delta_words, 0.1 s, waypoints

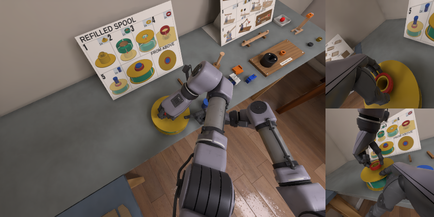R 132 590 168, -70 54 -47, -55 2 84, 72, tips 15 -12 123, 26 107 124, 5 43 74, -11 40 66, -27 38 60. L 26 565 235, -1 100 0, 89 1 46, 55, tips 15 -9 124, 23 -80 125, 5 -79 125, -11 -40 66, -27 -38 59. Base. Camera 646, -1 92 40, 100 1 0

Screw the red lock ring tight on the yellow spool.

R right 1 down 7 near 3 tipnear 2 tipright 2 close 1t500500500i500504498m500500499r500500500l500500500 L down 1 cw 29 close 18t501480498i499509499m500509498r500500495l500500498 B500500500
